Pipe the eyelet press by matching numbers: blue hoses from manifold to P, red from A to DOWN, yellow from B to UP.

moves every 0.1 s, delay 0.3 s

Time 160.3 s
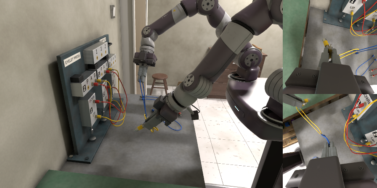C525 R497582458481583448406500535003e569501485 L504598397441576527522483596013e583502385

hold
hold
hold
hold
hold
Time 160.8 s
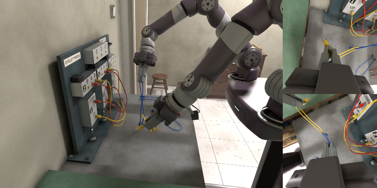C525 R497582458481583448406500535003e569501485 L504598397441576527522483596013e583502385

hold
hold
hold
hold
hold
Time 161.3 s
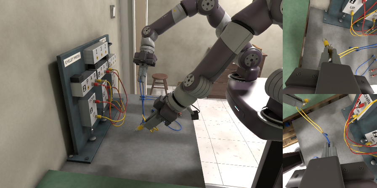C525 R497582458481583448406500535003e569501485 L504598397441576527522483596013e583502385

hold
hold
hold
hold
hold
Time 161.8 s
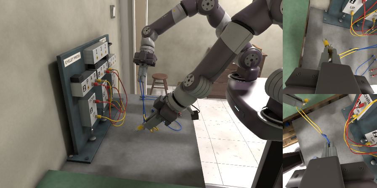C525 R497582458481583448406500535003e569501485 L504598397441576527522483596013e583502385

hold
hold
hold
hold
hold
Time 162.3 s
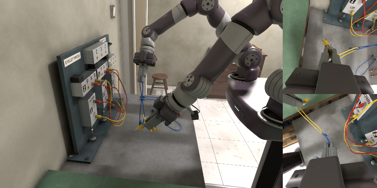C525 R497582458481583448406500535003e569501485 L504598397441576527522483596013e583502385

hold
hold
hold
hold
hold
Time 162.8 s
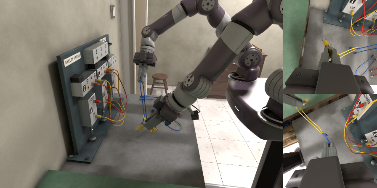C525 R497582458481583448406500535003e569501485 L504598397441576527522483596013e583502385

hold
hold
hold
hold
hold
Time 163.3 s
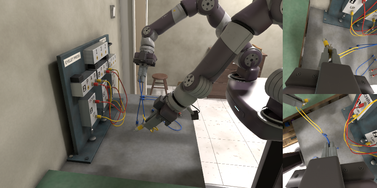C525 R497582458481583448406500535003e569501485 L504598397441576527522483596013e583502385

hold
hold
hold
hold
hold
